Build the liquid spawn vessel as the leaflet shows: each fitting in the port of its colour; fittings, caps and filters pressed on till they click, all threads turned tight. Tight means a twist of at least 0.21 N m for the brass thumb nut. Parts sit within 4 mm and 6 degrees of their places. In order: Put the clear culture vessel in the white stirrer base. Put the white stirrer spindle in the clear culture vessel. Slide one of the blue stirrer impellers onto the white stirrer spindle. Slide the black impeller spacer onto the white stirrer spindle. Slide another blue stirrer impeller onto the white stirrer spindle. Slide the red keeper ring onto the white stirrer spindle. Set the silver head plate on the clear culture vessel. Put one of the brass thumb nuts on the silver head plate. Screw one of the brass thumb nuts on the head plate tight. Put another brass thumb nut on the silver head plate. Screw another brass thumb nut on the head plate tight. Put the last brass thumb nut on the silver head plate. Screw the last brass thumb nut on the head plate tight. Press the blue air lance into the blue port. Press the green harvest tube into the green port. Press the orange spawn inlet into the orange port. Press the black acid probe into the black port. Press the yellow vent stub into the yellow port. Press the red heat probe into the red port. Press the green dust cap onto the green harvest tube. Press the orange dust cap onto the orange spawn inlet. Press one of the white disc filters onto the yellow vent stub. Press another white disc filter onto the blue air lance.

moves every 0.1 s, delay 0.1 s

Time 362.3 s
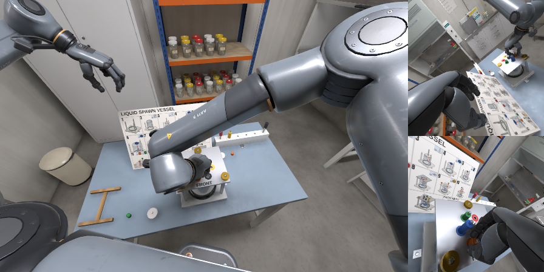C549 R495617310501600500554499584023t517525623i525564624m506566625r487542558e552519297 L418567364500600500402500482040t516482623i526425625m506425625r487460567e386538280 E510548

R506469505500501501500t500494500i502517500m500508500r500498506
R512462511500502501500i501507500r500499505
R524466522t500500501i500498501
R535475532i500495501r500500502e542486486
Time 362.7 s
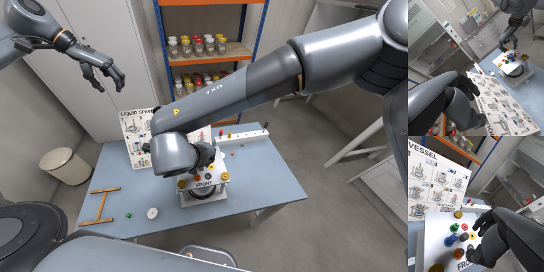C549 R501603315500600501555499583040t517519623i526578624m506574624r487540565e563512293 L418567364500600500402500482040t516482623i526425625m506425625r487460567e386538280 E510548

R542486538e543493487
R545494540r500500501e541500489
R545501541500500500500e536505490
R544504541e532507491
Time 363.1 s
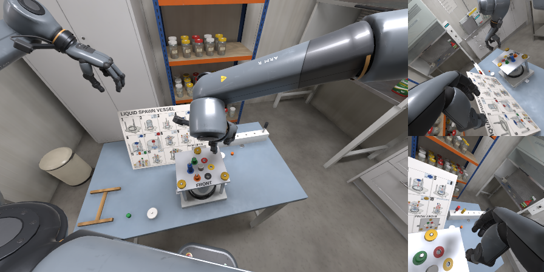C549 R520599332500600500555500583038t517520624i526574625m506574625r487540567e581511287 L418566364500600500402500482040t516482623i526425625m506425625r487460567e386538280 E510548

R543506540e527509493
R543509540e523511494
R544511540e520513495
R544511540e517514497
